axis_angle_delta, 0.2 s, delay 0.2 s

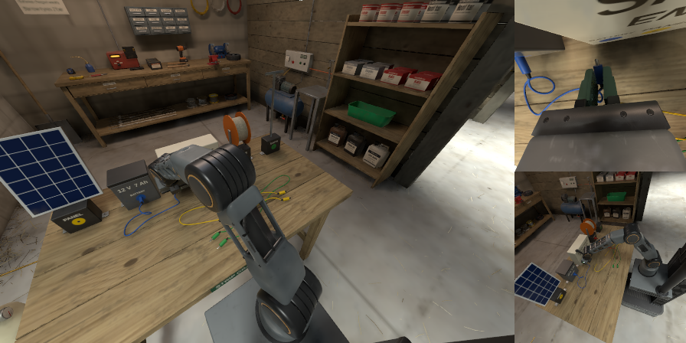R 607 140 72, 42 1 -91, 1 -100 -1, 13. Base. Camera 10 120 601, 63 -41 -66, -55 -84 0

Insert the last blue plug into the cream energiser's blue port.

position: 1.7 -2.3 -1.5; rotation: -0.74 -0.46 -0.49 0.1; gripper: 0.0
base: 0.0 0.0 0.0
